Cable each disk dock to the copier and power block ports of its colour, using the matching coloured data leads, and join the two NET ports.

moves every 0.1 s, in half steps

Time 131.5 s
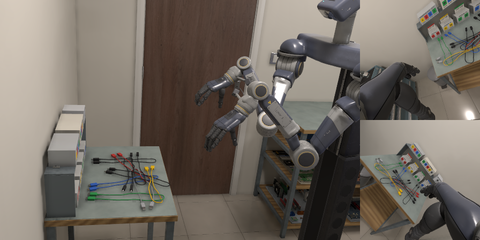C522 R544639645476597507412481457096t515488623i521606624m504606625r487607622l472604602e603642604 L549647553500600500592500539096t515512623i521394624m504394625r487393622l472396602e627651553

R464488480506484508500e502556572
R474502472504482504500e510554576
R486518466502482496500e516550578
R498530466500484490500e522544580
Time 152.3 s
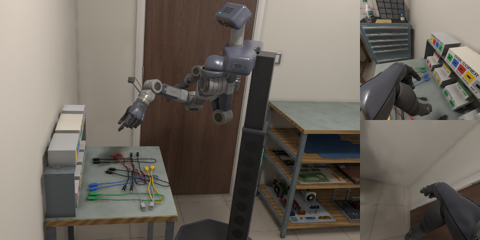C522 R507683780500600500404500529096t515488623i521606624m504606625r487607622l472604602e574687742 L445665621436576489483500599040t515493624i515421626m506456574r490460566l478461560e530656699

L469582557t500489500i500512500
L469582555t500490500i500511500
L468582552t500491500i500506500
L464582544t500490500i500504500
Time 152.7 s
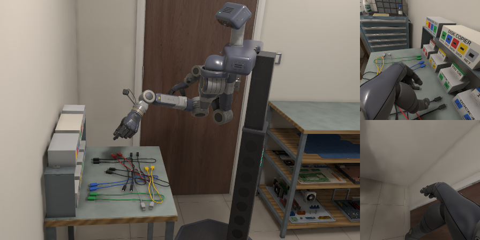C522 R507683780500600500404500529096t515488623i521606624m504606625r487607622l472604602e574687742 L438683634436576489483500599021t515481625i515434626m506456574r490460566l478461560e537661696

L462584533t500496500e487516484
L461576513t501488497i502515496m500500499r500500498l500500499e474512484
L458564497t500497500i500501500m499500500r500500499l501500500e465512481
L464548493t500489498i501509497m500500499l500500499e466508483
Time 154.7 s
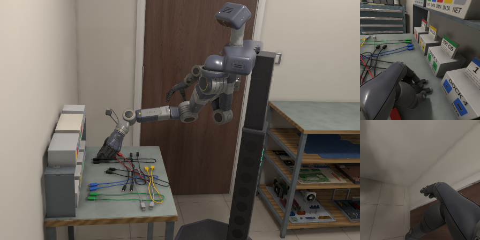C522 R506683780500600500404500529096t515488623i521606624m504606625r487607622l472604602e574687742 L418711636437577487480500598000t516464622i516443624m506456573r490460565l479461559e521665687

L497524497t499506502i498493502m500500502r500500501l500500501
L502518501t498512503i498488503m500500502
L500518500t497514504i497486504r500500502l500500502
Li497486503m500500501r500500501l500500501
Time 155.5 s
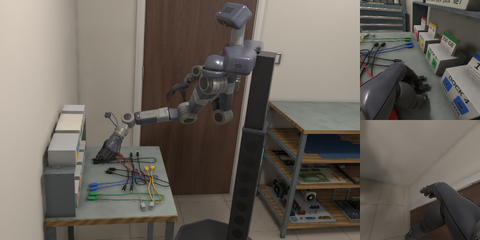C522 R507683780500600500404500529096t515488623i521606624m504606625r487607622l472604602e574687742 L418713636436576487480500598010t515470625i515433626m506456574r490460566l478461560e521666686

L501504496t500495500i500502499
L501502496i500503499
L501500498t500497500
Lt500496500i500501500
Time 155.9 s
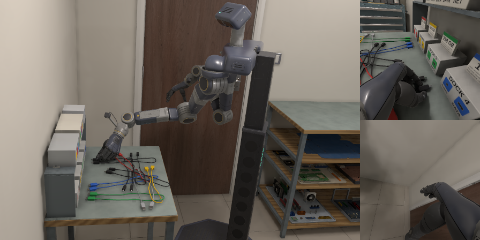C522 R507683780500600500404500529096t515488623i521606624m504606625r487607622l472604602e574687742 L418713636437576487480500598004t515465624i515435626m506456574r490460566l478461560e521666686

hold
Lt499495500
Lt499495500
Lt500498499i501503499
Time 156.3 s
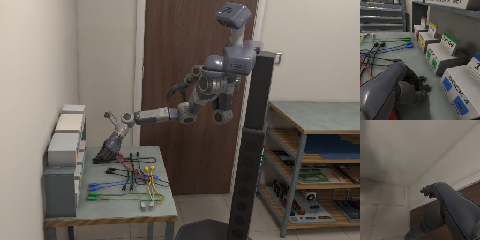C522 R507683780500600500404500529096t515488623i521606624m504606625r487607622l472604602e574687742 L417713636437576487480500598001t516462625i515435626m506456574r490460566l478461560e521666686

Lt500494497i501509498m500500498r500500499l501500499
Lt500489495i502514496m500500497r500500497l501500497
Lt500490496i501511497m500500497
Lt500494498i501506498m500500497r500500497
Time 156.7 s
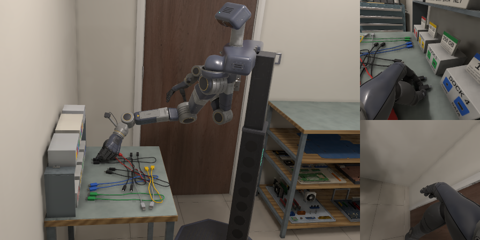C522 R507683780500600500404500529096t515488623i521606624m504606625r487607622l472604602e574687742 L417713636437577487480500598000t516461624i515438625m507456572r490460564l479461557e521666686

Lm500500497r500500497l500500498
Lm500500497l500500498
Lt500495498m500500497r500500497l500499498
Lm500500497l501499498
hold
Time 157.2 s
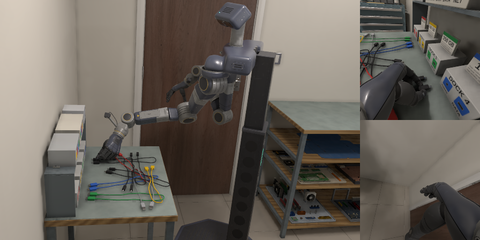C522 R507683780500600500404500529096t515488623i521606624m504606625r487607622l472604602e574687742 L417713636437577487480500598000t516461624i515438625m507456567r490460560l479460554e521666686

Lt500493498i501507498m500500497r500499498l500499498
L504490500t501492498i501508498
L504482501m500499498r500499498l500499498e500490511
L502472505500498500500m500499498
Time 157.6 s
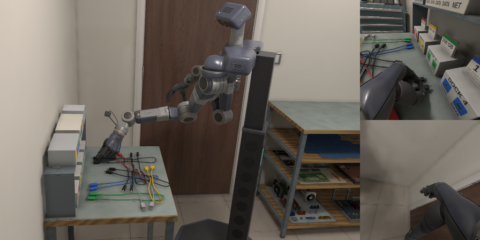C522 R507683780500600500404500529096t515488623i521606624m504606625r487607622l472604602e574687742 L418711636437576487480500598000t516461624i515438625m507455564r490459558l479459552e521665687

L497468509500496500500r499499499l500499499
L484476513500494500500
L476486514
L474492507500496500500r500499499
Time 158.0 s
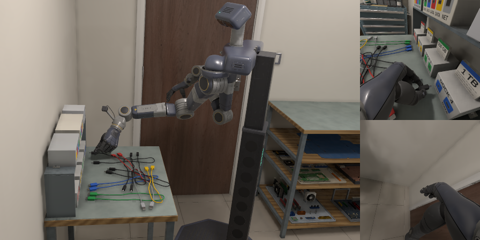C522 R507683780500600500404500529096t515488623i521606624m504606625r487607622l472604602e575687742 L415706639438577485477500597000t516461624i515438625m507455563r490458557l478458551e517662689

L479498499
L491500497
hold
hold
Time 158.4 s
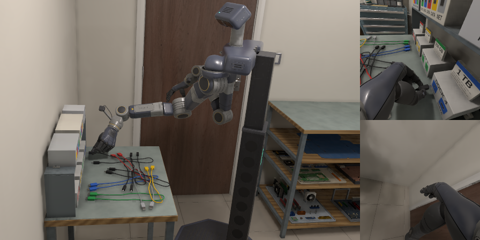C522 R507683780500600500404500529096t515488623i521606624m504606625r487607622l472604602e575687742 L412706639438577484475500597000t516461624i515438625m507455563r490458556l478458551e514661688

hold
hold
hold
L502500501
hold
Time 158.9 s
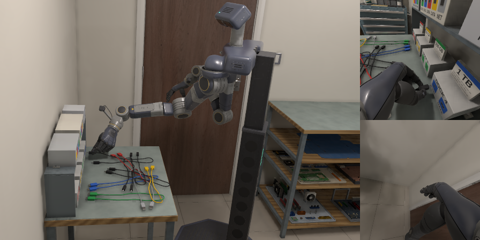C522 R507683780500600500404500529096t515488623i521606624m504606625r487607622l472604602e575687742 L412706639438577484475500597000t516461624i515438625m507455563r490458556l478458551e514661688

hold
L501500498500502500500
L497500497499506502500
L492498497499510502500
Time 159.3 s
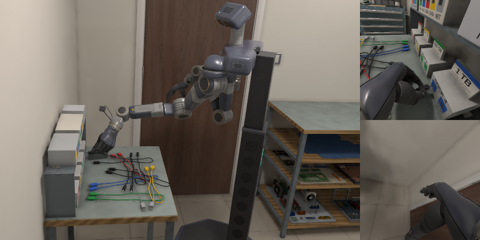C522 R507683780500600500404500529096t515488623i521606624m504606625r487607622l472604602e575687742 L411706639437576486478500598000t516461624i515438625m507455563r490458556l478458551e514661687

L491498497502508501500
L493498495
hold
L498498499
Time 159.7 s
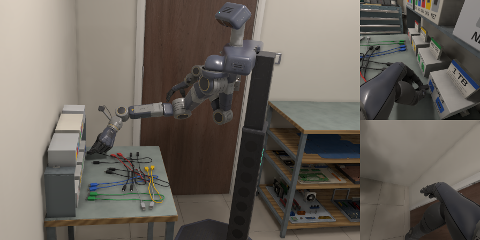C522 R507683780500600500404500529096t515488623i521606624m504606625r487607622l472604602e575687742 L409706639437576488481499598000t516461624i515438625m507455563r490458556l478458551e513661687

L496498499t500494498r500499499
L496500499
L496500500t500493498
L496498500t501491497i501511497
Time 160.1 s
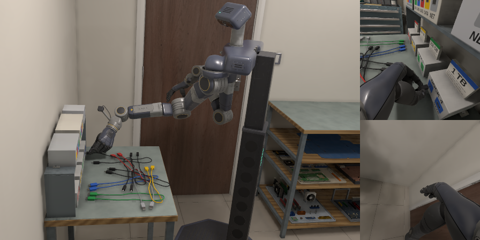C522 R507683780500600500404500529096t515488623i521606624m504606625r487607622l472604602e575687742 L409706639437576488481499598000t515460624i515438625m507455563r490457556l478458551e513661687

Lt502489496i502512496
Lt502488495i502514495
Lt503486495i503516495
Lt503485494i503517494
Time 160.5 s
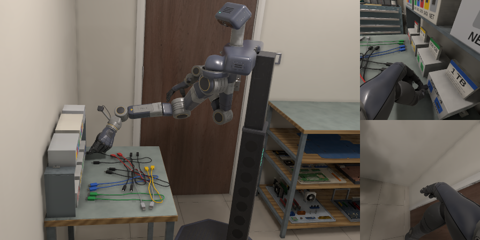C522 R507683780500600500404500529096t515488623i521606624m504606625r487607622l472604602e574687742 L408706639437576488481500598000t515460623i515438625m507455563r490457556l478458551e512661687

Lt504481492i504521492
L496498500t505471486i506530486
L494500500t505470485i506532484
L492500499
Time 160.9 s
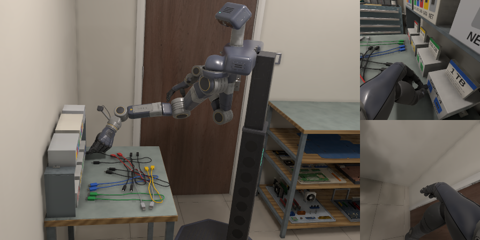C522 R507683780500600500404500529096t515488623i521606624m504606625r487607622l472604602e574687742 L408706639437576488480500598000t515459623i515438625m507455563r490457556l478458551e512661686

L491500501499502502500
L489500500
L489502500
L489500500
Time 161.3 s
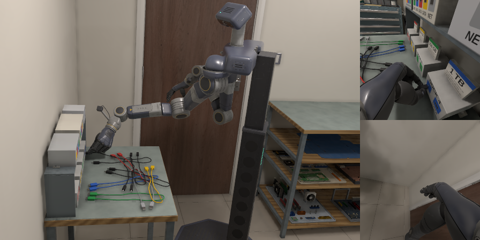C522 R507683780500600500404500529096t515488623i521606624m504606625r487607622l472604602e574687742 L408706639437576487480500598000t515458623i515438625m507455563r490457556l478458551e511661686

L489500500
hold
hold
L496500500t505478490i505525489e498494506
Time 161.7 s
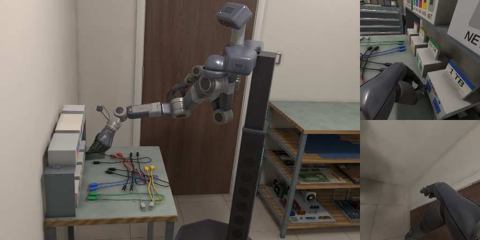C522 R507683780500600500404500529096t515488623i521606624m504606625r487607622l472604602e574687742 L407706639437576487480500598000t515458623i515438625m507455563r490457556l478458551e511661686

L501500498t501492497i501509497
L507502498498498512500t500501500i500499500
L511504498496496522500t500502500i500498500
L518506498495494526500t500503500i500498500
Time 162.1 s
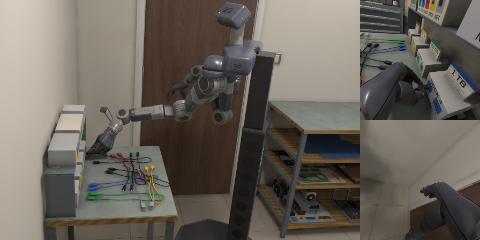C522 R506683780500600500404500529096t515488623i521606624m504606625r487607622l472604602e574687742 L408707639431570485479500598000t515460624i515436625m507455563r490457556l478458551e515663686

L524506498495494526500
L523506500495494526500i500499500
L520506499494494523500i500501500
L511504498495496513500i500503500
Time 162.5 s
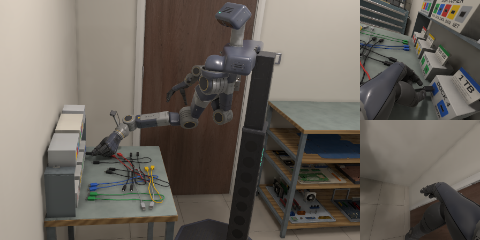C522 R507683780500600500404500529096t515488623i521606624m504606625r487607622l472604602e574687742 L412708638419555479475500597002t515462623i515435625m507455563r490457556l478458551e523671681

Lt500502500m500500501r500501501l500500501
Lt500506501m500500502r500502504l500502503
Lt500506501m500501507l501503504
Lt500505501m500501505r500501507l500501504
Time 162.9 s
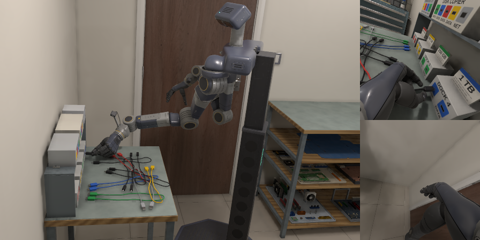C522 R507683780500600500404500529096t515488623i521606624m504606625r487607622l472604602e574687742 L412708638419554478474500597006t515467624i515437625m507456567r490459559l478460554e524671681

Li500499500m499501507r500501505l500500502
Lm499500505r500500504l500500502
L503498499m499500505r500500502
Lm500500502r500500502l500500502
